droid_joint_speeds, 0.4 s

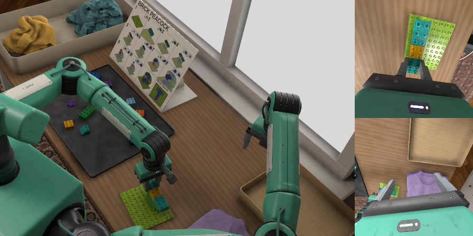R joints 104 57 -88 85 -83 104 -151, 623 -417 279, 0 0 -100, 0 -100 0, 110. L joints 87 -1 -97 96 86 -84 -18, 447 -145 62, 0 0 -100, -90 43 0, 30. Torso joints 529. Camera -204 -578 1225, 60 34 -73, 58 -81 10

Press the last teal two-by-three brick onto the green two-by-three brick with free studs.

[0.00, 0.00, 0.00, 0.01, 0.00, 0.00, 0.01, 0.00, 0.02, 0.01, 0.03, 0.02, 0.02, -0.02, 0.01, 0.60, 0.000]
